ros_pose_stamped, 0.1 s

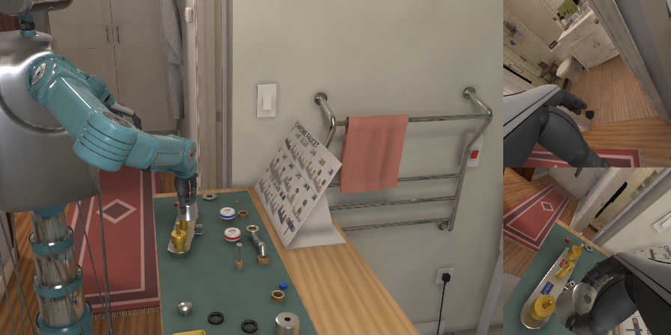R 306 -308 165, 0 -1 -100, 66 75 -1, 48, tips 15 15 125, 24 77 126, 7 78 125. L 372 336 162, 0 0 -100, -98 -20 0, 96, tips 15 12 123, 21 -106 124, 4 -106 125. Base. Camera -210 -1383 780, 52 76 -39, 83 -55 2
right_pose: {position: {x: 0.3056, y: -0.3081, z: 0.1655}, orientation: {x: 0.351, y: 0.936, z: -0.004, w: 0.002}}
right_gripper: {position: 0.0481}
right_thumb: {thumb_x: 0.0152, thumb_y: 0.0146, thumb_z: 0.1247}
right_index: {index_x: 0.0236, index_y: 0.0772, index_z: 0.1258}
right_middle: {middle_x: 0.0067, middle_y: 0.0782, middle_z: 0.1255}
left_pose: {position: {x: 0.3719, y: 0.3356, z: 0.1622}, orientation: {x: -0.774, y: 0.633, z: 0.000, w: 0.001}}
left_gripper: {position: 0.0960}
left_thumb: {thumb_x: 0.0151, thumb_y: 0.0120, thumb_z: 0.1231}
left_index: {index_x: 0.0212, index_y: -0.1057, index_z: 0.1242}
left_middle: {middle_x: 0.0041, middle_y: -0.1062, middle_z: 0.1253}
base: {forward: 0.0000, left: 0.0000, turn_left: 0.000}

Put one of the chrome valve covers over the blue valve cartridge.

right_pose: {position: {x: 0.3054, y: -0.3083, z: 0.1656}, orientation: {x: 0.351, y: 0.936, z: -0.002, w: 0.001}}
right_gripper: {position: 0.0335}
right_thumb: {thumb_x: 0.0160, thumb_y: 0.0285, thumb_z: 0.1232}
right_index: {index_x: 0.0229, index_y: 0.0708, index_z: 0.1251}
right_middle: {middle_x: 0.0066, middle_y: 0.0708, middle_z: 0.1240}
left_pose: {position: {x: 0.3714, y: 0.3355, z: 0.1623}, orientation: {x: -0.774, y: 0.633, z: 0.000, w: 0.001}}
base: {forward: 0.0000, left: -0.0001, turn_left: 0.000}
